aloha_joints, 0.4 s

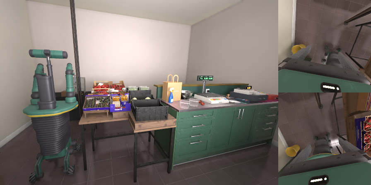R joints -5 9 8 66 -1 105 12, 433 -127 297, 0 0 -100, 0 -100 0, 110. L joints 14 36 0 29 0 115 -14, 527 310 278, 0 0 -100, 0 -100 0, 110. Torso joints 521. Base. Camera -1727 -681 520, 94 -27 -20, -27 -96 2
[0.240, 0.625, 0.001, 0.506, 0.001, 2.009, -0.239, 1.00, -0.080, 0.164, 0.135, 1.152, -0.024, 1.828, 0.207, 1.00, 0.521, 0.000, 0.000, 0.000]

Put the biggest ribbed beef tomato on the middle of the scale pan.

[0.241, 0.613, 0.000, 0.523, 0.001, 2.002, -0.240, 1.00, -0.080, 0.157, 0.135, 1.159, -0.023, 1.826, 0.208, 1.00, 0.521, 0.078, 0.006, 0.058]
